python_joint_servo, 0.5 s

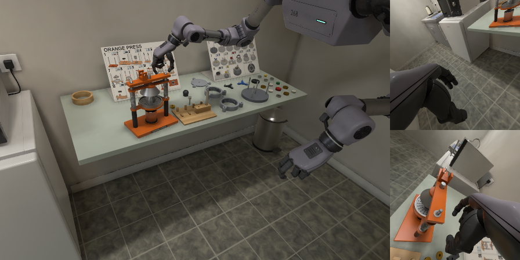R joints -8 41 115 27 -68 21, 446 -435 1022, -3 -3 -100, 100 -7 -3, 29, tips 15 18 119, 24 80 123, 5 44 92, -11 41 66, -27 37 60. L joints -48 12 139 15 -60 5, 200 256 947, -14 -15 -98, -99 10 12, 59, tips 15 -9 124, 24 -84 125, 5 -84 126, -11 -40 66, -27 -37 60. Torso joints 690. Base. Camera 713 649 1479, -31 -75 -58, -94 35 6
right.servo_j([-0.145, 0.710, 2.013, 0.477, -1.193, 0.368])
right.gripper.move(0.029)
right.move_thumb(0.015, 0.018, 0.119)
right.move_index(0.024, 0.080, 0.123)
right.move_middle(0.005, 0.044, 0.092)
right.move_ring(-0.011, 0.041, 0.066)
right.move_little(-0.027, 0.037, 0.060)
left.servo_j([-0.840, 0.206, 2.427, 0.261, -1.045, 0.085])
left.gripper.move(0.059)
left.move_thumb(0.015, -0.009, 0.124)
left.move_index(0.024, -0.084, 0.125)
left.move_middle(0.005, -0.084, 0.126)
left.move_ring(-0.011, -0.040, 0.066)
left.move_little(-0.027, -0.037, 0.060)
torso.move(0.690)
base.move(0.000, 0.000, 0.000)

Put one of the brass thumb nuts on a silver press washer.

right.gripper.move(0.096)
right.move_thumb(0.015, -0.012, 0.123)
right.move_index(0.026, 0.106, 0.125)
right.move_middle(0.005, 0.106, 0.126)
left.move_thumb(0.015, -0.010, 0.124)
left.move_ring(-0.012, -0.041, 0.065)
left.move_little(-0.027, -0.037, 0.059)
